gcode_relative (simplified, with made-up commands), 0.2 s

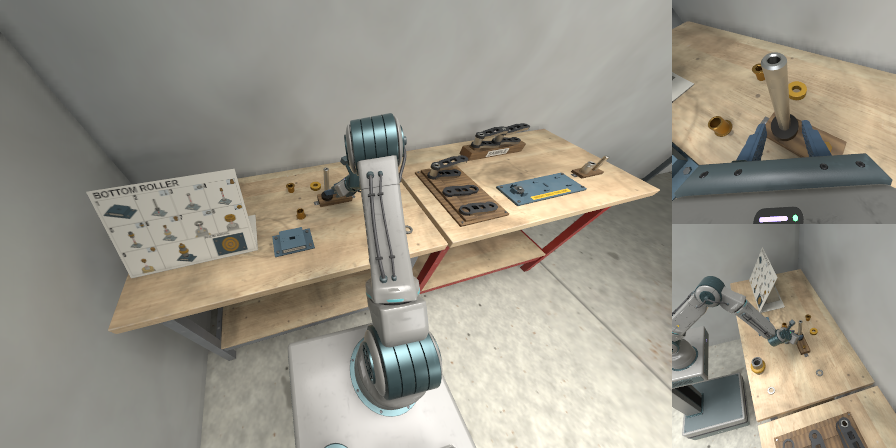R 716 -19 89, 62 45 -64, 59 -81 0, 50. Base. Camera 0 132 700, 64 -15 -75, -23 -97 0

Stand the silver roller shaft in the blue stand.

G91 G1 X17.2 Y12.9 Z-5.5 A0.0 B0.0 C0.0 S45.4
